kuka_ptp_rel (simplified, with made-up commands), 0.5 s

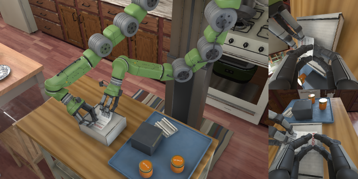R joints 15 51 8 15 89 -124 20, 605 -154 98, -15 78 -61, 99 12 -8, 3, tips 19 -10 147, 18 9 146, -18 7 145, -18 -9 146. L joints -51 7 27 74 1 -100 84, 519 -141 99, 61 2 -79, -79 -8 -61, 0, tips 18 5 145, 18 -6 145, -18 -8 144, -18 3 144. Torso joints 823. Base. Camera 1089 517 1004, -58 -47 -67, -60 80 -4

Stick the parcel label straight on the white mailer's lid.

R: PTP_REL {A1 -1.05, A2 -7.03, A3 11.76, A4 -1.50, A5 2.70, A6 -2.68, A7 4.85}
R: GRIP(2.8)
R: SET_middle({middle_x 0.0, middle_y 2.9, middle_z 0.7})
L: PTP_REL {A1 0.03, A2 -0.15, A3 0.08, A4 0.20, A5 0.07, A6 -0.09, A7 -0.03}
